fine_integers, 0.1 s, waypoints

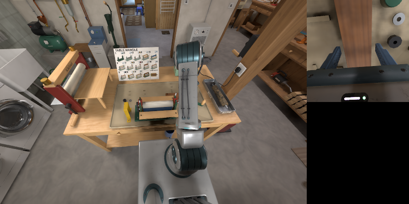R 562 -150 42, 0 0 -100, -100 0 0, 78. Base. Camera -4 145 741, 59 -4 -81, -7 -100 0
56247,-14985,4233,-22218,22148,-14,7773,0,0,0

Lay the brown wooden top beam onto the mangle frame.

56279,-14988,3123,-22108,22222,-61,7773,51,15,-4
